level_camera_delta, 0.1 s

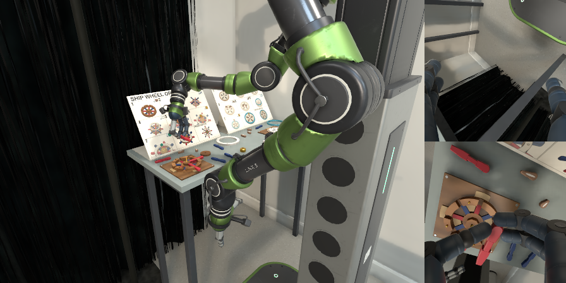R -147 324 925, 2 100 0, 35 -1 94, 5, tips 0 -13 129, 12 7 130, -12 12 131. L 36 517 631, 22 72 66, -41 68 -61, 126, tips 0 75 145, 12 -74 147, -12 -74 147. Base. Camera 1225, -1 35 94, 100 4 0

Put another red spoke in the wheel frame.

R474487492500499500497t500502499i500500500m500497498 L500500500 B500500500
